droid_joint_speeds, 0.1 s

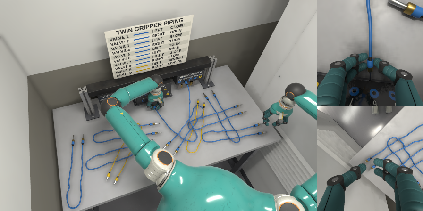R joints 135 69 -92 99 114 -91 -33, 497 -187 208, 0 -3 -100, 1 100 -3, 15, tips 0 -17 146, 12 15 146, -12 15 146. L joints 92 90 -77 96 97 -76 -16, 502 415 17, 0 1 -100, -73 68 0, 11, tips 0 15 146, 12 -13 147, -12 -13 147. Torso joints 403. Base. Camera -221 146 1128, 55 19 -82, 35 -94 2

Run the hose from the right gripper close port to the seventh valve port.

[0.00, 0.00, 0.00, -0.01, 0.00, 0.00, 0.00, 0.88, 0.000, 0.000, 0.000, 0.000, 0.000, 0.000, 0.000, 0.000, 0.000, 0.00, 0.00, 0.00, -0.01, 0.00, 0.00, 0.00, 1.00, 0.000, 0.000, 0.000, 0.000, 0.017, 0.000, 0.000, -0.010, -0.004, -0.001, 0.000, 0.000, 0.00]
